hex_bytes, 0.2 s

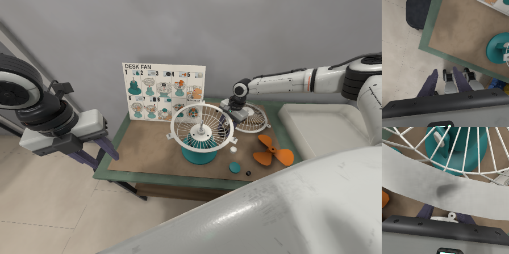R 181 552 416, -10 99 -7, -60 0 80, 54. L -259 360 164, 0 100 0, 91 0 42, 49. Base. Head -21 51. Camera 581, 0 78 63, 100 0 0

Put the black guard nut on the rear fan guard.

8058017D3800800800A838008008008008008009EC800800800800800
